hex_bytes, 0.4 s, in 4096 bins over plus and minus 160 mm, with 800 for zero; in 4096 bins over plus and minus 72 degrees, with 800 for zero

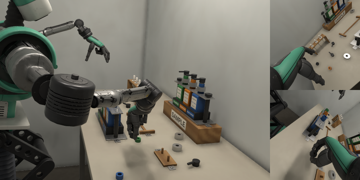R 21 422 905, 1 100 -1, -26 1 97, 22, tips 15 28 124, 23 66 125, 6 66 125, -10 41 57, -22 41 52. L -203 255 1514, -1 100 0, -100 -1 -8, 96, tips 15 12 123, 24 -106 124, 6 -107 125, -10 -40 66, -22 -39 59. Base. Camera 1293, 2 27 96, 100 -6 0

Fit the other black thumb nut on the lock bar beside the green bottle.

8F9B0E4CE805809571EC880081B7F38017E88018017E77F47F48097FC800800800800800800800800800000800800800800800800800800800800800800800800800800800800
